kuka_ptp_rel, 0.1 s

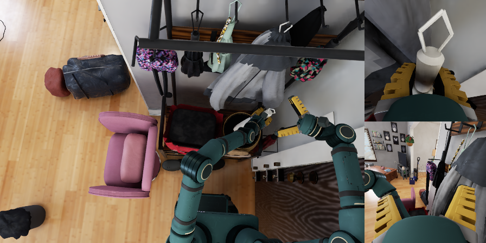R joints 0 11 -6 91 71 71 63, 566 -139 962, 34 94 -7, 91 -31 26, 87. L joints -15 60 17 89 11 -18 128, 671 -203 580, 65 -60 -47, -71 -69 -9, 33. Torso joints 213. Camera 324 193 1778, 23 1 -97, 6 -100 0

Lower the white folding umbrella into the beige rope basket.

R: PTP_REL {A1 -0.05, A2 0.02, A3 0.02, A4 -0.04, A5 -0.02, A6 -0.06, A7 0.05}
L: PTP_REL {A1 0.07, A2 2.75, A3 -0.31, A4 -1.70, A5 -1.54, A6 -0.48, A7 0.70}
L: GRIP(22.8)
